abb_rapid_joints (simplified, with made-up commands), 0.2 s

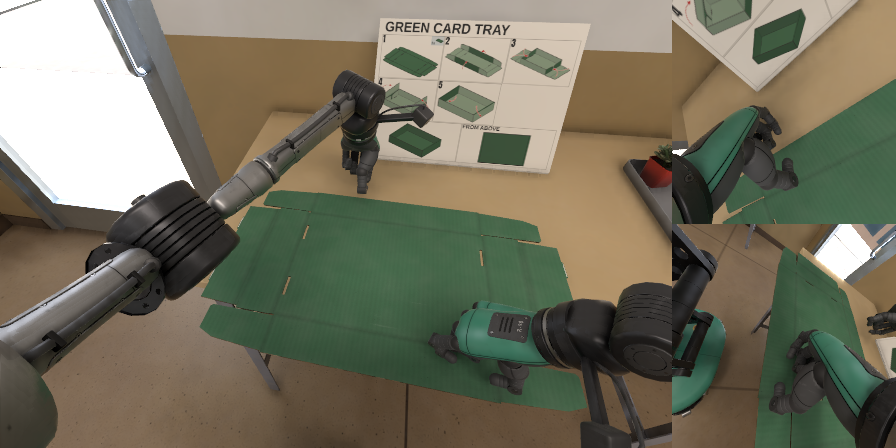R joints 27 69 -44 138 66 -58 -12, 315 -132 817, -4 -8 -100, 36 93 -9, 26, tips 17 18 107, 16 75 108, 7 43 74, -10 40 66, -21 39 60. L joints 70 4 -46 49 33 -83 29, 644 55 835, -33 1 -94, -94 2 33, 25, tips 16 -19 106, 17 -75 107, 6 -44 75, -10 -40 66, -21 -39 60. Torso joints 232. Base. Head 10 40. Camera 143 15 1281, 66 14 -74, 18 -98 -2
T_ROB_R: MoveAbsJ [26.7,69.3,-44.3,137.8,65.6,-58.0,-11.5], v10, fine, tool0;
T_ROB_R: g_MoveTo 25.8;
T_ROB_R: Set_thumb [16.6,18.5,106.6];
T_ROB_R: Set_index [16.3,75.2,107.6];
T_ROB_R: Set_middle [6.5,43.2,74.0];
T_ROB_R: Set_ring [-9.6,40.2,65.7];
T_ROB_R: Set_little [-21.2,39.2,59.7];
T_ROB_L: MoveAbsJ [70.0,3.8,-46.4,49.2,33.1,-82.6,29.1], v10, fine, tool0;
T_ROB_L: g_MoveTo 25.4;
T_ROB_L: Set_thumb [16.0,-19.0,106.0];
T_ROB_L: Set_index [16.6,-75.2,107.3];
T_ROB_L: Set_middle [6.0,-43.6,74.5];
T_ROB_L: Set_ring [-10.0,-40.0,66.3];
T_ROB_L: Set_little [-20.9,-39.0,59.7];
Set_torso [232.1];
Set_base [0.0,0.0,0.0];
Set_head [10.3,40.1];

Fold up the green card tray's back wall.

T_ROB_R: MoveAbsJ [25.4,68.3,-45.5,137.3,62.5,-57.2,-10.3], v30, fine, tool0;
T_ROB_R: g_MoveTo 25.3;
T_ROB_R: Set_thumb [16.7,18.4,106.6];
T_ROB_R: Set_index [16.3,75.1,107.5];
T_ROB_R: Set_middle [6.6,43.2,74.1];
T_ROB_R: Set_ring [-9.7,40.2,65.7];
T_ROB_R: Set_little [-20.6,39.3,59.9];
T_ROB_L: MoveAbsJ [69.3,3.6,-46.6,48.4,32.9,-81.3,28.5], v20, fine, tool0;
T_ROB_L: g_MoveTo 25.7;
T_ROB_L: Set_thumb [15.9,-18.9,105.9];
T_ROB_L: Set_index [16.6,-75.4,107.3];
T_ROB_L: Set_middle [6.0,-43.0,74.0];
T_ROB_L: Set_ring [-10.6,-39.8,65.8];
T_ROB_L: Set_little [-21.1,-39.1,59.4];
Set_head [10.2,40.0];
